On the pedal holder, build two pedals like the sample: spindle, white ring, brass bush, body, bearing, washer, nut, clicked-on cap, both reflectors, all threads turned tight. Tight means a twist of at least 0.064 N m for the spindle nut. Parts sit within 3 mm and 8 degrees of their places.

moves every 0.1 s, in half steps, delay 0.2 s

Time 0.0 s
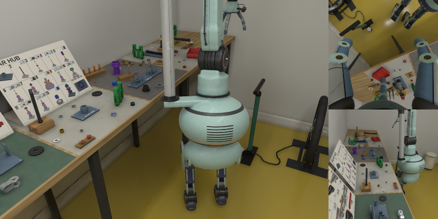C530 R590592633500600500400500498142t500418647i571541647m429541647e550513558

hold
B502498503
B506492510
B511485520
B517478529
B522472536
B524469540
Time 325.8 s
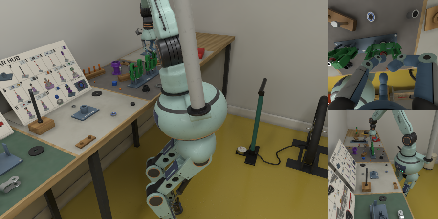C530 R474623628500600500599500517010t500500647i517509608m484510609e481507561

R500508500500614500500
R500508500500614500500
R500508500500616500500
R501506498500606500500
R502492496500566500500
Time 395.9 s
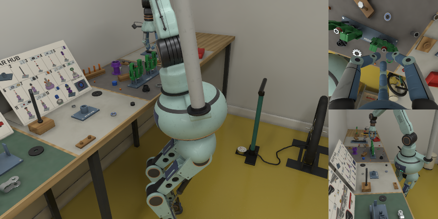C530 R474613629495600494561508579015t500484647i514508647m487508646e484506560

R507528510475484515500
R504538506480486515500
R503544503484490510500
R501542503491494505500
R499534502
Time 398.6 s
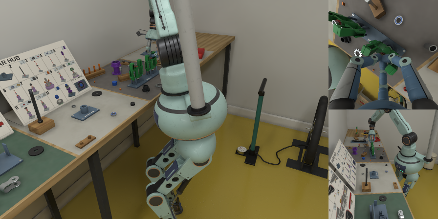C530 R475626630482594471548534580000t500488645i505502643m494503643e487519577

R501504498500520500500
R501504498500520500500
R501504498500518500500
R501504498500518500500
R501504498500520500500
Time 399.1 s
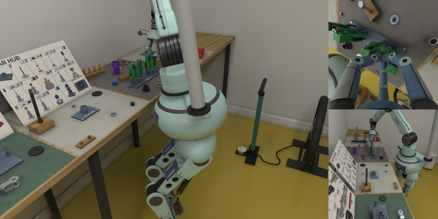C530 R475626630478594474560534572001t500488645i507502643m495504643e488517576

R501504498500520500500
hold
hold
hold
Rt500530478i465483465m530480467
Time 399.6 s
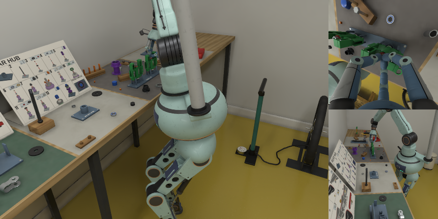C530 R476626630475594476569534564001t500488645i508501644m497505643e489516575

Rt500521488i475489481m519486483
R497500501t500505498i494500498m501497499
R497490501t500497502i505506503m490503504
R497478501503500497500t500496502i506508503m489503504
R496468498510494492500t500495502i507508503m489503503
R494466495517490486500t500498501i504504502m495502502
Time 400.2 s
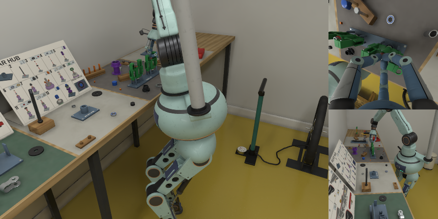C530 R475625630475594477569534564006t500488645i509504645m492506645e488515574

R494466493519486482500i501500500m499500500
R494466493519486482500m502500500
R494466493517486483500
R495470496515488487500m501500500
R496484498508492493500
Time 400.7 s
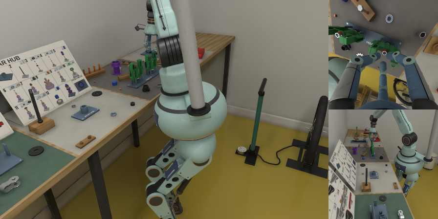C530 R474616629490599490565514575016t500484647i514508647m486508647e484506561

R498496499502498496500
hold
R500502500500500500500
hold
R500498500503500499500t500493499i506504500m494503499
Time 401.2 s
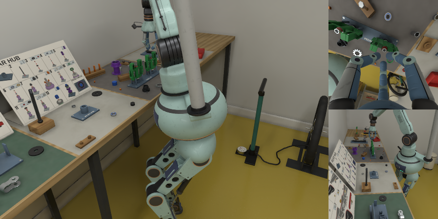C530 R474613628496600495562507578016t500484647i514508646m486508647e483505558

R500494500507500494500m494503499
R498494499510500492500t500494500i505503500m494503500
R499496497
R500498500
R502500501
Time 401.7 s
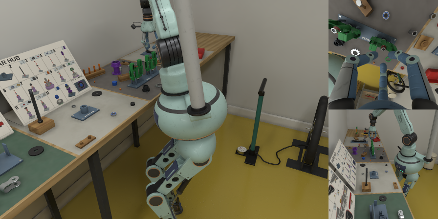C530 R474612628500600500562500579029t500477647i519511646m481511646e482504555

hold
B499499500
B496496500
B490492500
B484487500
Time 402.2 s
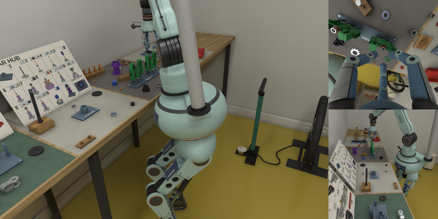C530 R474612629500600500562500579030t500477647i519511646m480511646e483504556

B479482500
B474478500
B470474500
B466470500
B462468500
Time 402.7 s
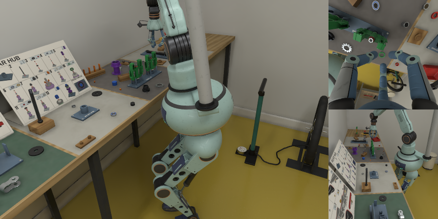C530 R486612640500600500562500579030t500477647i519511646m480511646e494504567

B460466500
B458464500
B457463500
B456462500
B457463500
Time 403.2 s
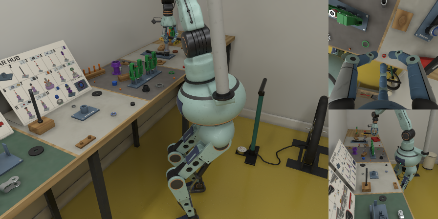C530 R506612660500600500562500579030t500477647i519511646m480511646e515504588

B457464500
B459466500
B463468500
B466471500
B470474500
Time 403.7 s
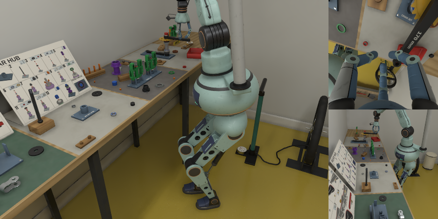C530 R528612681500600500562500579030t500477647i519511646m480511646e536504608

B474478500
B479482500
B484487500
B490491500
B495496500
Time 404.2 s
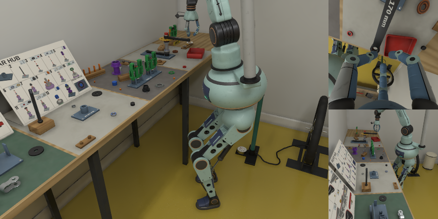C530 R540612694500600500562500579030t500477647i520511646m480511646e548504620

hold
hold
hold
hold
R485480480
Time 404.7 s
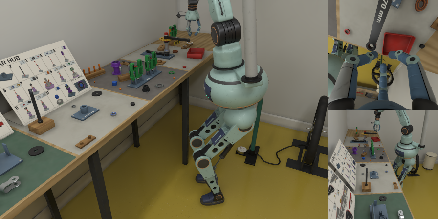C530 R541612694500600500562500579030t500477647i520511646m480511646e550504621

R467462456
R449464430497498501500
R436478411497496501500
R429494401497496501500
R429506397497498503500
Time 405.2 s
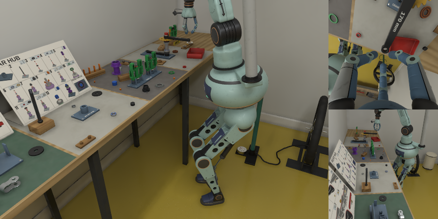C530 R531606681499600499561501579030t500477647i520511646m480511646e548498609

R429514397497498503500
R430516395497498503500
R432514394497498503500
R433514392495498502500
R434516390495496502500
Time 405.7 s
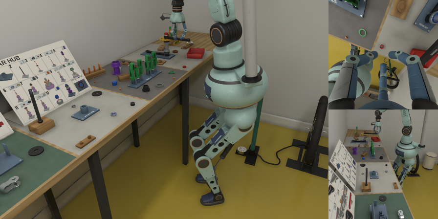C530 R512609652498600498559503581030t500477647i520511646m480511646e547495593

R435516393497496503500
R437514389497498503500
R439514390497498503500
R439514388496498505500
R441516389496498505500
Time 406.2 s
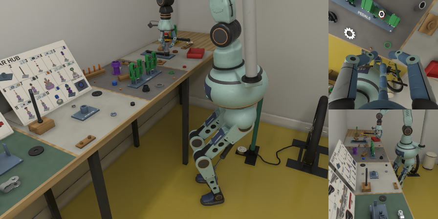C530 R494613622497600496556505582030t500477647i520511646m480511646e547494584

R442514387495496502500
R443514385495496502500
R444516384
R446516384497498503500
R446514384496498505500
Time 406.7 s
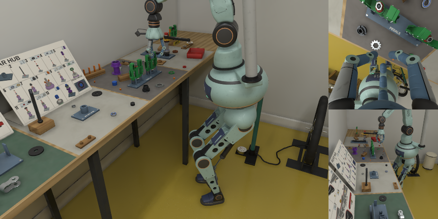C530 R479617592496600493554508584030t500477647i520511646m480511646e542495580

R448516383494498504500
R449516382495498502500
R450516380497496503500
R452518381497496503500
R455522382495498502500
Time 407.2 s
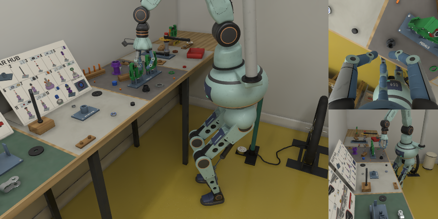C530 R465621560494599491552511585030t500477647i520511646m480511646e531499574

R460534391495498502500
R464550402497498503500
R474556433
R486554463
R493532486
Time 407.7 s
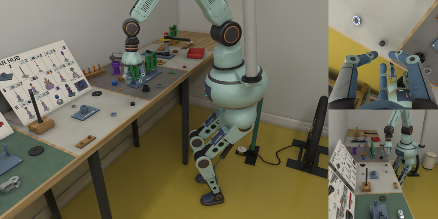C530 R455631534494599489550513586030t500477647i520511646m480511646e518509563

hold
hold
hold
R500526504
R499552506499500502500
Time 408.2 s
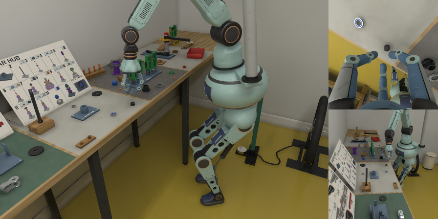C530 R455635532493599488550514586030t500477647i520511646m480511646e515511561

R497566505
R498566504
R501554503
R500538500
R500520500
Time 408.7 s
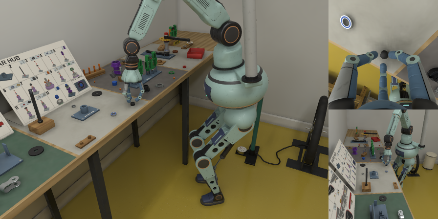C530 R454650533493599488550514586030t500477647i520511646m480511646e507519559

hold
hold
Rt500506500i496498501m504498501
hold
Rt500506500i496498500m504498500
Rt500506500i495497500m505497500
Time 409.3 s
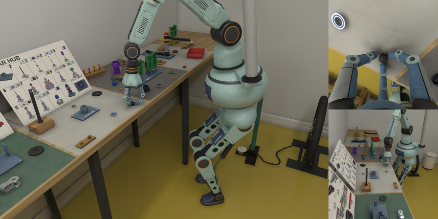C530 R454652533492599488550514586026t500480647i518511647m481510647e506520559

Rt500506500i495497500m505497500
Rt500502499i498499499m502499499
Rt500504497i494497496m506497496
Rt500507495i491495494m510495494
Rt500507496m509495495
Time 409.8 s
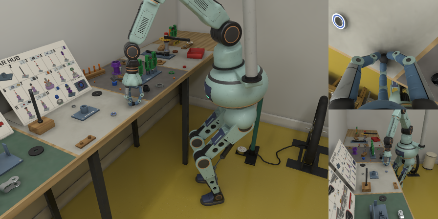C530 R454652533492599488550514586019t500484648i515509647m484509647e506520559

Ri492495496m508496496
hold
hold
hold
hold
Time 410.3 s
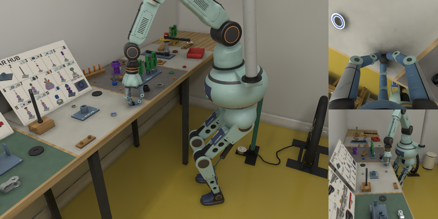C530 R454653533492599488550514586017t500485646i515508646m484509646e506520559

hold
R499500497
hold
R500500500
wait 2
R500496500
R500488500i492496497m508494497
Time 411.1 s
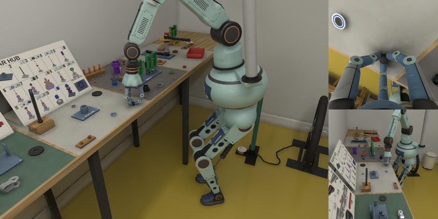C530 R454653533492599488550514586017t500485646i515508646m485509646e506520559

R500470500
R500448500
R500420500
R500400504
R500398529497498501500
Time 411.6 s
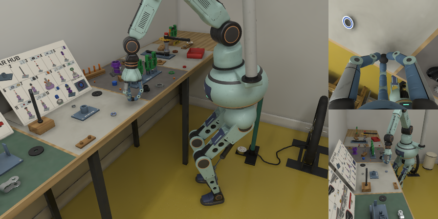C530 R454641533492599488550515586017t500485646i514509647m484509647e512514561

R501404555496500500500
R502422582495500502500
R499442601494500504500
R499460612492500503500
R501472617492500503500t500506498i492496496m509495495
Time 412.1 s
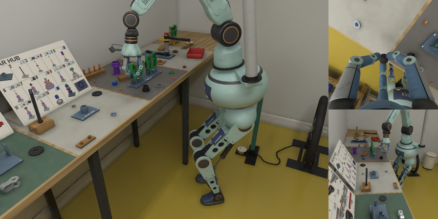C530 R455618550490598483549520585017t500485646i514509647m484508647e527502572

R499480621494500504500
R500486619494500504500
R500498615494500504500
R499508607494500504500
R500514590494500504500
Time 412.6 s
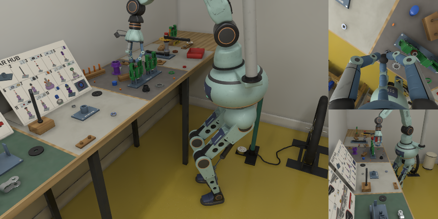C530 R455613581486596476548528583017t500485647i514509646m484508646e531500582

R499512568497500503500
R501506536
R499502511
hold
hold
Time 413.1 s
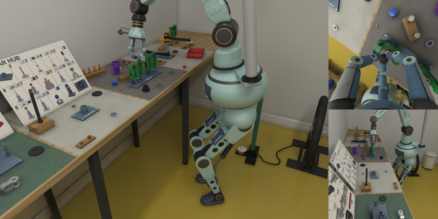C530 R455615596484595473547532582017t500485647i514509646m484508646e528502588

R499518502
R498536504
R498540504
R499534502
R500528500
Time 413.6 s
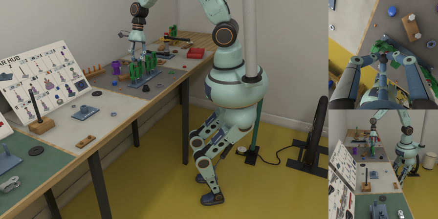C530 R454621597484595473548531582017t500485647i514509646m484508646e524504589

R500520500
R500510500
hold
hold
R502500501t500503499i496497498m505498498
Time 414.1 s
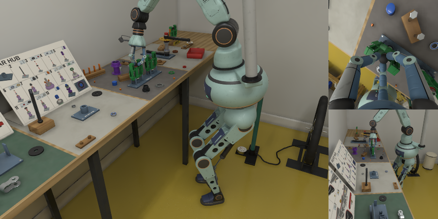C530 R454625597484595473547531582017t500485647i514509646m484508646e522506590

Rt500501500i499500500m501500500
Rt500498500i502501500m498501500
Rt500497500i503502500m497502500
R500490500
R500480500503500499500i501501500m499501500
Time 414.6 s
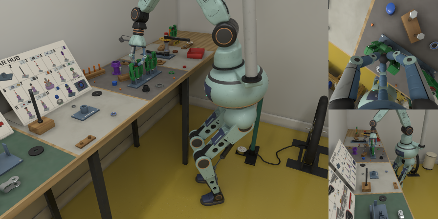C530 R455625597484595473548531582021t500483647i516509647m483509646e522505590

R501480498511500494500t500499500m501499500
R497484497518500489500m501499500
R495486496522500486500
R498488495524500487500
R498488495524500487500t500499500
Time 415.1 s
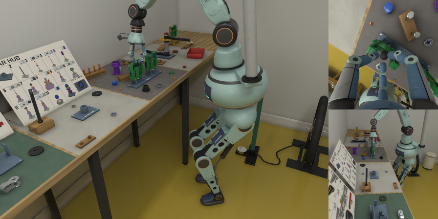C530 R455621597491598484549518585024t500481647i517510647m482509646e524504587

R498488495524500487500
R497492497515500492500m500501500
R498498499
hold
Rt500506499i496497500m504498500
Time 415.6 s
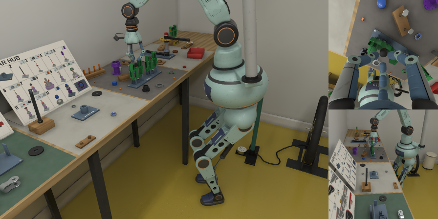C530 R454618596500600500550500586024t500480647i517510647m482510646e523504583

hold
Rt500506500i496497500m504498500
Rt500504500i495497500m504498500
Rt500504500i495498500m504498500
Rt500505500i495498500m504497500
